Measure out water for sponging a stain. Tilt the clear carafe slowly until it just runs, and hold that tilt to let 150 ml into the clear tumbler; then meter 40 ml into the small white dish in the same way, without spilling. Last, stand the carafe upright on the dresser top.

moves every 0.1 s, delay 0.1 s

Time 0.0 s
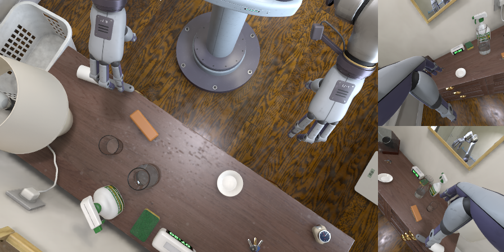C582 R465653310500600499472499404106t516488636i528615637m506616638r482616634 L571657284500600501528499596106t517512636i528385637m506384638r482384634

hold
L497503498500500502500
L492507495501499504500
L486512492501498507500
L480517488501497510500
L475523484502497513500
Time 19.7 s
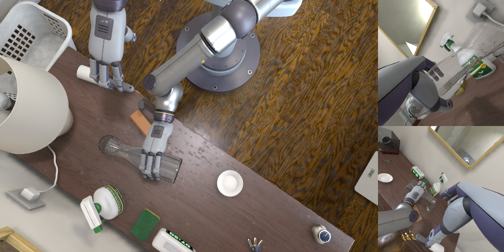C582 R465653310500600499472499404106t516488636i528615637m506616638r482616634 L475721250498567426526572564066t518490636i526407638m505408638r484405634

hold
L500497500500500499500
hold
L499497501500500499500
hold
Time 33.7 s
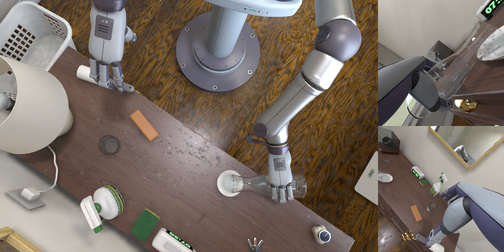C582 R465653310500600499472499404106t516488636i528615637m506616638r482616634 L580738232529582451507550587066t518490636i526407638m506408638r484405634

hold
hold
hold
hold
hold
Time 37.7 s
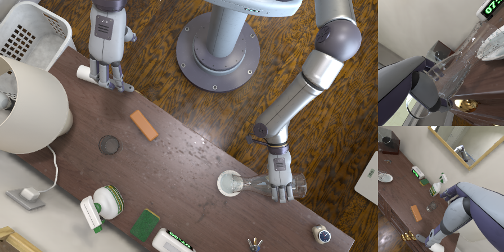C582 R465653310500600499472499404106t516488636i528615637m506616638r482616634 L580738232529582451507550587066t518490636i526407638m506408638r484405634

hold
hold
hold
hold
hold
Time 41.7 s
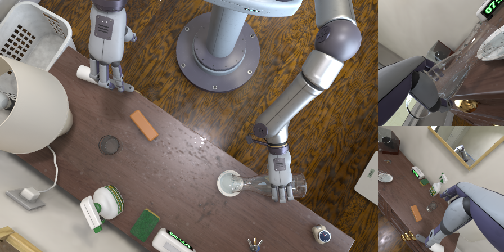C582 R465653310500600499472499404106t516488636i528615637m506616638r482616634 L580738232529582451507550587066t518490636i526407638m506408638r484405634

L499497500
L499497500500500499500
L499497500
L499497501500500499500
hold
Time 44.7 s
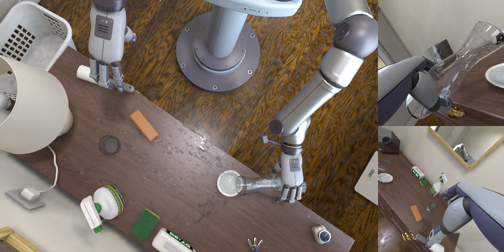C582 R465653310500600499472499404106t516488636i528615637m506616638r482616634 L579736232486586452482546587066t517490636i526407638m505408638r484405634

L498491501
hold
hold
hold
L498492502500499501500
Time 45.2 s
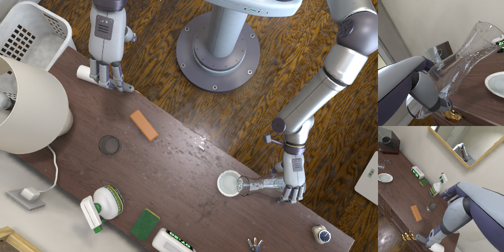C582 R465653310500600499472499404106t516488636i528615637m505616638r482616634 L578734232482586452481545587066t517490636i526407638m505408638r484405634

L494485504
L486478505499498504500
L479476505499497507500
L469475503499496511500
L461476501499495514500
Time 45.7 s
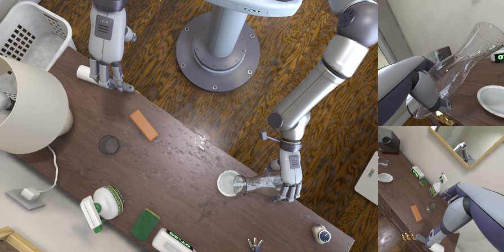C582 R465653310500600499472499404106t516488636i528615637m505616638r482616634 L568724234475583449471544585066t517490636i526407638m506408638r484405634

L456480500498496516500
L456484499498496517500
L457488498499496518500
L456490498499497518500
L457493498498497517500
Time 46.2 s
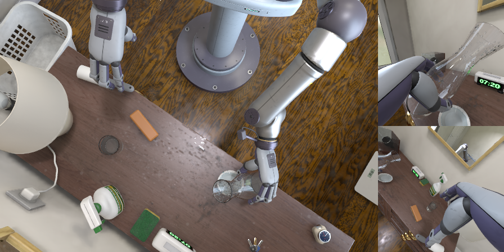C582 R465653310500600499472499404106t516488636i528615637m505616638r482616634 L544716233455570444452534581066t517490636i526407638m506408638r484405634

L456494498498496517500
L457497498498496517500t503464493m500513497
L457499498498497518500
L459502498498497517500
L458504498498497517500
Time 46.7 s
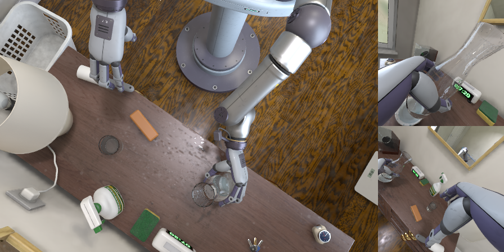C582 R465653310500600499472499404106t516488636i528615637m505616638r482616634 L520715231439550438438519576066t516490636i526407638m506408638r484405634

L457509498498497518500
L460513499498497517500t504464494
L465517499497497514500
L471518500497498511500
L481517500498499508500
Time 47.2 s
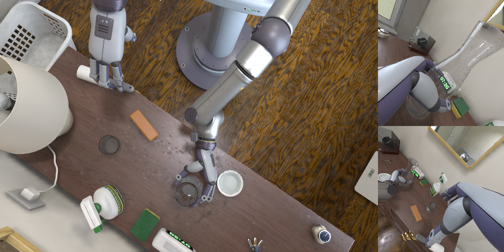C582 R465653310500600499472499404106t516488636i528615637m506616638r482616634 L499722230431528433431503572066t517490636i526407638m506408638r484405634

L488513500499499505500
L493509500499499503500
L495506500
L498505500
L500504500
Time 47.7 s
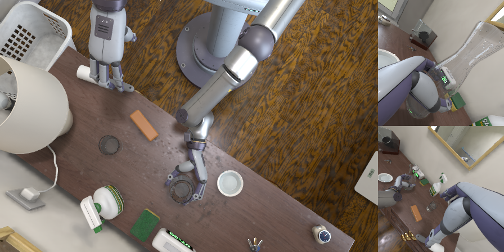C582 R465653310500600499472499404106t516488636i528615637m506616638r482616634 L495727229431523432430500571066t517490636i526407638m505408638r484405634

L501503500t505464494i498519498
L501501500
hold
L500501500
hold
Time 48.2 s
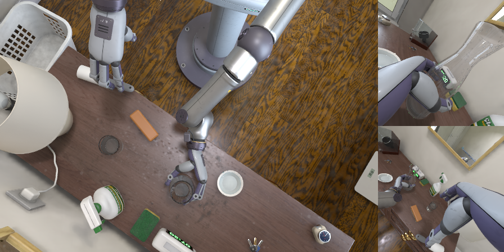C582 R465653310500600499472499404106t516488636i528615637m505616638r482616634 L495728229431523432430501571066t518490636i526407638m506409638r484405634

hold
L500502501500500501500t503471496i499515499m500510498r500504500
Lt501489500i500505500m500504500r500501500
Lt500501500i500499500m500499500r500499500
Li500499500m500499500
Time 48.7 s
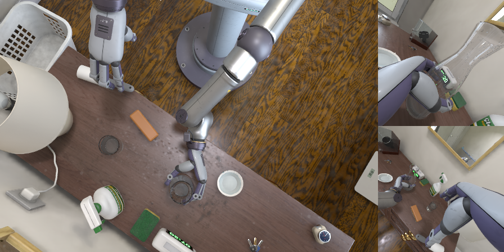C582 R465653310500600499472499404106t516488636i528615637m505616638r482616634 L495728229431522432430501571069t518492636i526406638m505408638r484405634

Lt500501500i500499500m500498500r500498500
Li500498500m500498500r500497500
Lt500504500i500495500m500495500r499494500
Lt499509500i501489500m500490500r499490500
Lt498514500i501487500m500486500r499486500
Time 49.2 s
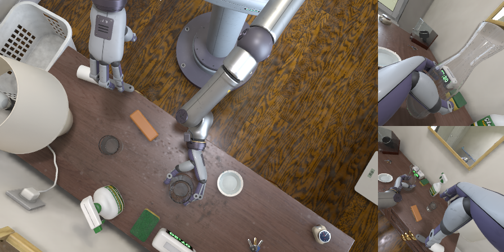C582 R465653310500600499472499404106t516488636i528615637m506616638r482616634 L495729230431523432430500571081t518498636i527399638m506401638r484398634

L500499499t499511501i501488501m500486500r499490500
Lt499507500r499492500
L500500500r500497500
L500500501r500499500
L503498503r500501500
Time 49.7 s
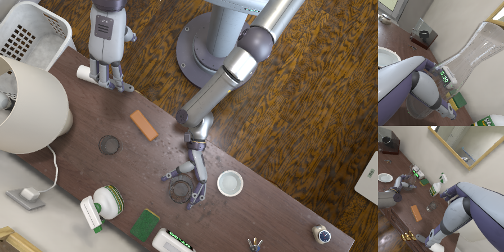C582 R465653310500600499472499404106t516488636i528615637m506616638r482616634 L495729229430523432430500571106t516510636i528387638m505388638r483386634

L506495506
L510494510
L514493513
L519492517
L522492521
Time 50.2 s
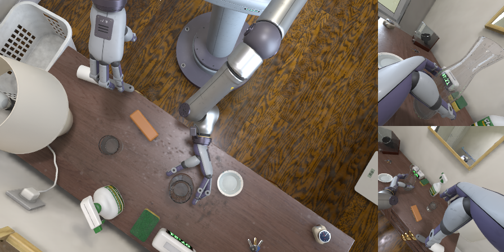C582 R465653310500600499472499404106t516488636i528615637m505616638r482616634 L501725236430522432430500571106t516510636i528387638m505388638r483387634

L523492522
L523493521
L520495518
L515497513
L507499507
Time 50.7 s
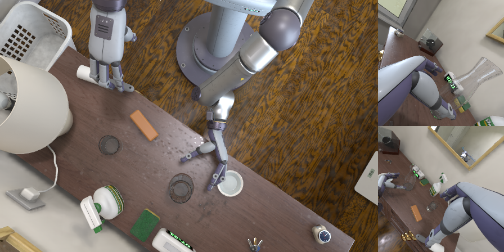C582 R465653310500600499472499404106t516488636i528615637m506616638r482616634 L512722246430523432430500571106t516510636i528387638m506388638r483387634

L502500502
hold
L500500500
hold
hold
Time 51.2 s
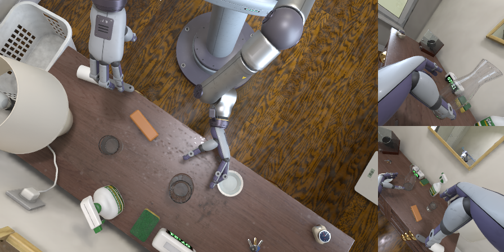C582 R465653310500600499472499404106t516488636i528615637m506616638r482616634 L513722247430523432430500571106t516510636i528387638m506388638r483387634

hold
hold
hold
hold
hold
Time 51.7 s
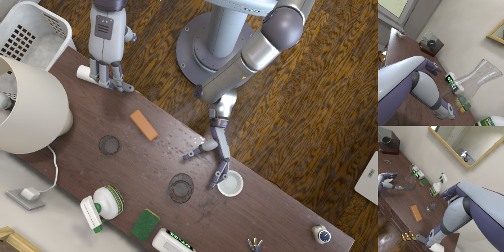C582 R465653310500600499472499404106t516488636i528615637m506616638r482616634 L513722247431522432430500571106t516510636i528387638m505388638r483387634

hold
hold
hold
hold
hold
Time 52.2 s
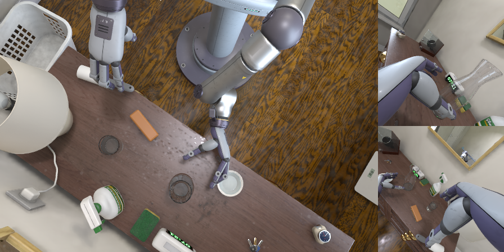C582 R465653310500600499472499404106t516488636i528615637m505616638r482616634 L513722247431523432430500571106t516510636i528387638m506388638r483387634

hold
hold
hold
hold
hold
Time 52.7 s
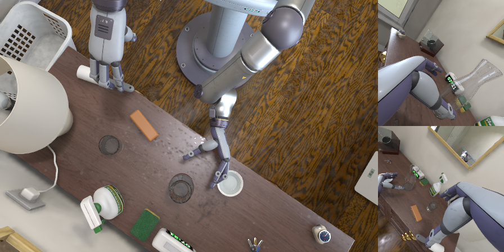C582 R465653310500600499472499404106t516488636i528615637m505616638r482616634 L513722247431523432430500571106t516510636i528387638m505388638r483387634

done
